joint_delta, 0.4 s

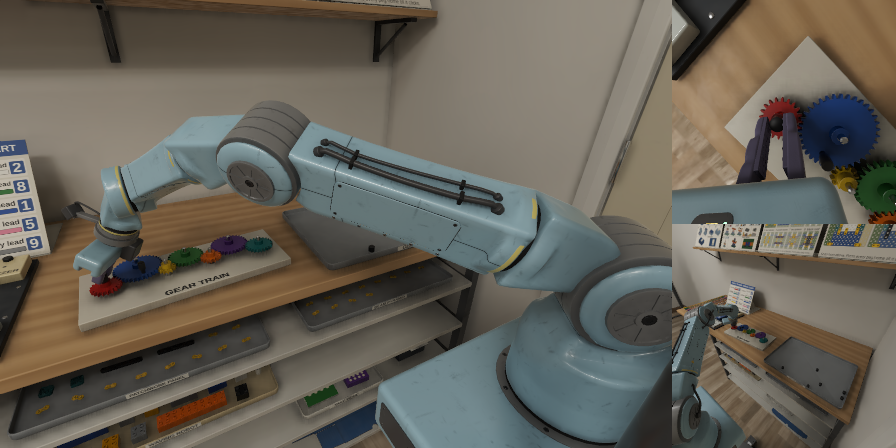R joints -50 70 -24 49 34 49 123, 626 543 66, 23 42 -88, 88 -48 0, 15. Torso joints 523. Camera -67 413 455, 78 -42 -45, -47 -88 1

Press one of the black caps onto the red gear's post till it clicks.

R502503499494499504500515
